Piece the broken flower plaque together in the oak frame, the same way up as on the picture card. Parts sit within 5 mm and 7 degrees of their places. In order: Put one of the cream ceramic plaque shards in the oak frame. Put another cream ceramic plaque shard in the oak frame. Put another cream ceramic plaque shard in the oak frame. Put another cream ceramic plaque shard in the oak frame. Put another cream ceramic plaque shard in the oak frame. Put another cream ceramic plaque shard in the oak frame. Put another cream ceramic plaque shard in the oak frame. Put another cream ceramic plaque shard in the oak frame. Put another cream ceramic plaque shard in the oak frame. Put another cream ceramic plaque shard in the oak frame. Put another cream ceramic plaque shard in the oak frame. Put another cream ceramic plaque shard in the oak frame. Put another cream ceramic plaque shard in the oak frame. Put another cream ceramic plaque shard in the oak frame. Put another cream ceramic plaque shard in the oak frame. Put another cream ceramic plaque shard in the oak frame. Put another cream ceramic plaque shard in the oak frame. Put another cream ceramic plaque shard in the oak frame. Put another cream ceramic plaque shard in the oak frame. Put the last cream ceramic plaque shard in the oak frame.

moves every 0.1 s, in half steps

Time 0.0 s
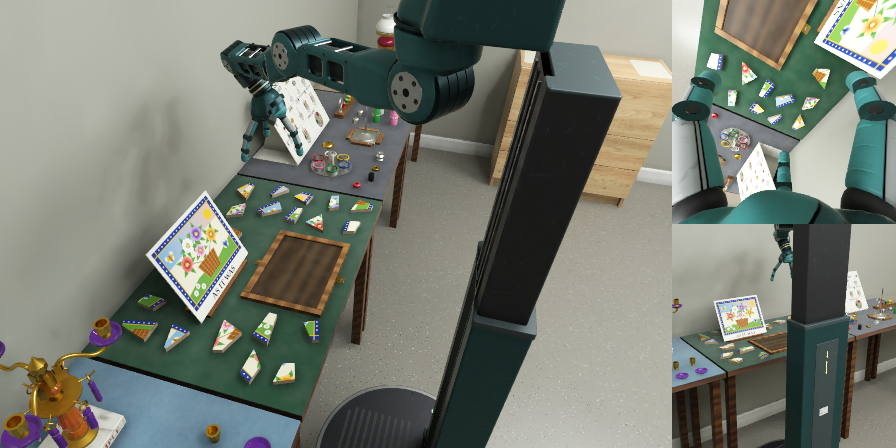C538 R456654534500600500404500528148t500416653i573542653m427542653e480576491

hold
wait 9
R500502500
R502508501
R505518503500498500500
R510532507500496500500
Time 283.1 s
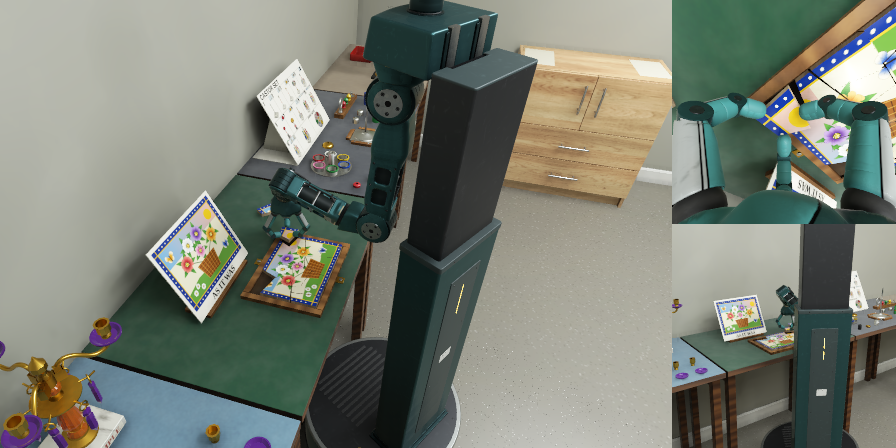C538 R465726528500600500508500400043t500469637i524514636m474515636e527681488

R500500500m512491493
R501502498501504498500m511491493
R504506497503512495500m511491493
R504510497503514495500m511491493
R500512500i493497496m511491493
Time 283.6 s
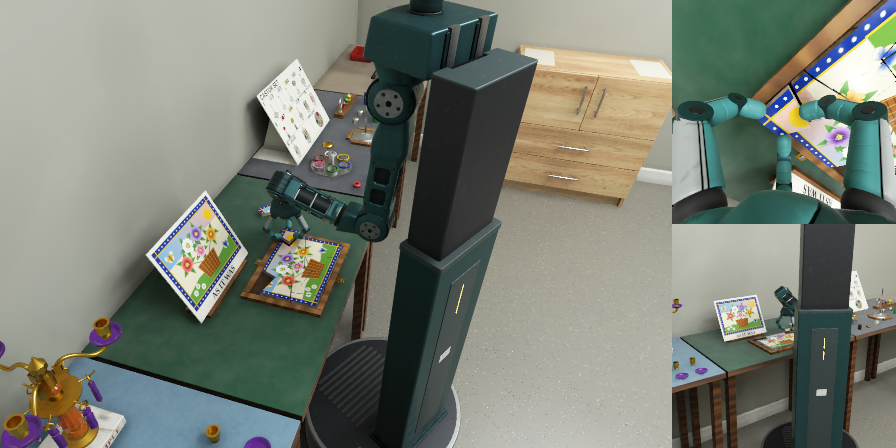C538 R466728528502600501501501400043t500469637i524514636m474515636e526681488

R499512497i493497496m511490493
R502510496500502500500i493497496m511490493
R503508495m511490493
R502506496500502500500i493497497m511490493
R499504497i493497497m511490493
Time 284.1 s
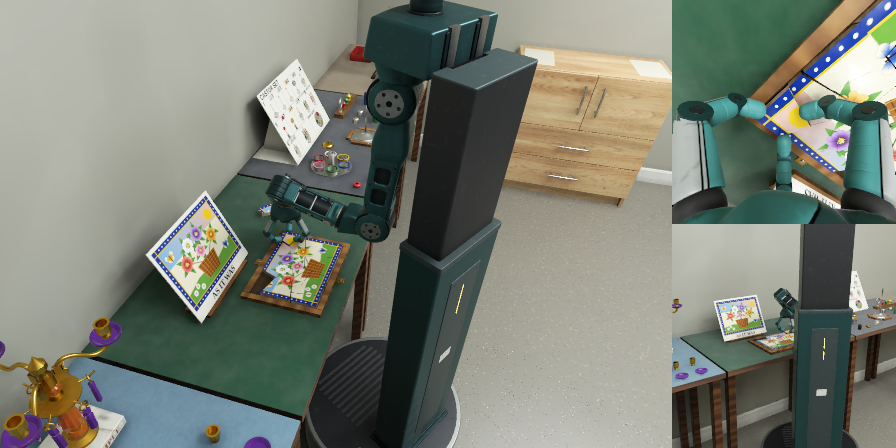C538 R466730527502600501500501400043t500469637i524514636m474515636e527681488

Ri493497497m511490493
R500502500t500505497i496499498m506495497
Rt500501500i500500499m501500500
Rt500499501i501501500m499500500
Rt500498503i502501500m498501500
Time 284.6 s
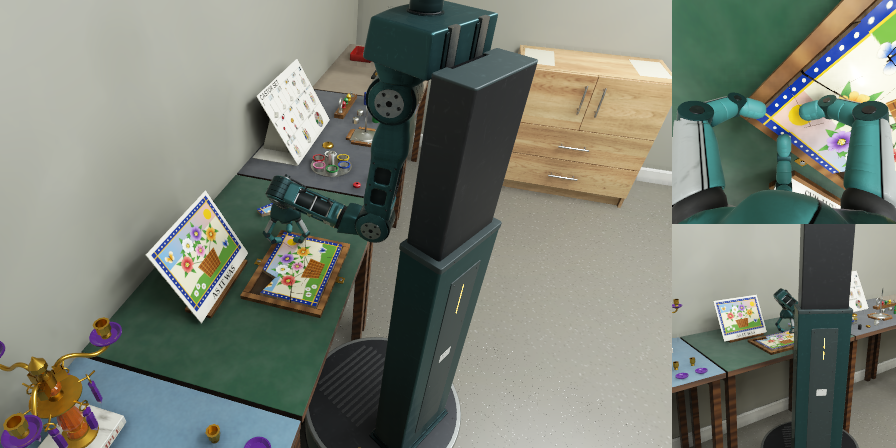C538 R466730527502600501500501400043t500469637i524514636m473515637e527681488

hold
Rt500499500i504502501m498501501
hold
Rt500500498
hold
hold
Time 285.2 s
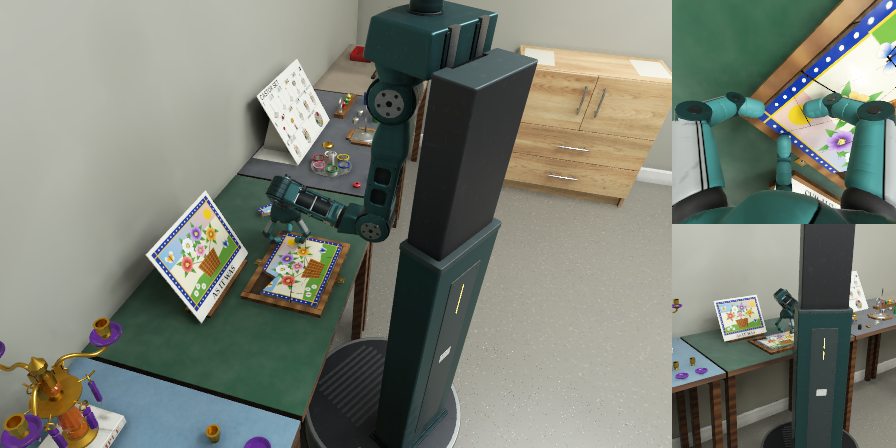C538 R466730527502600501500501400049t500467637i528516637m472516637e527681488

R500490500
R499480502t500498503i503502504m497502504
R493476514499500502500t500497505i505503506m496502506
R483478534497500505500t500497505i504502506
R462482566493500510500
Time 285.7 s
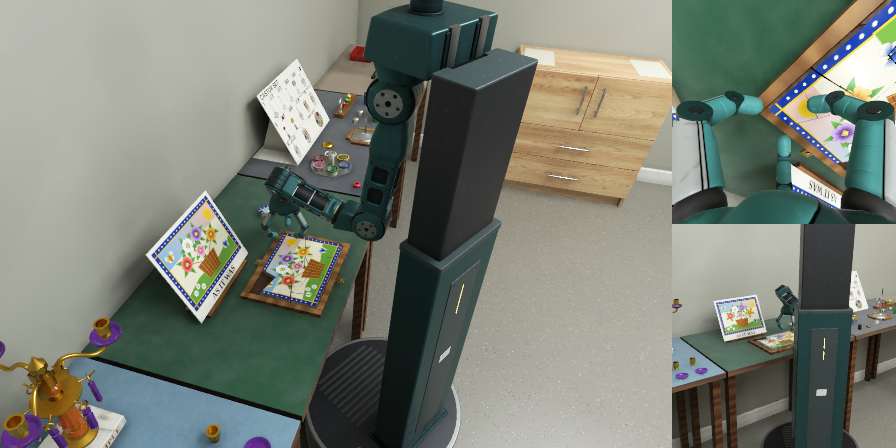C538 R464726531500600500500500400058t500464642i533519643m467519643e524681489

R447486596491498513500
R437492616492498516500
R435496620491498518500
R442502610492498516500t500498501
R450506594495498515500
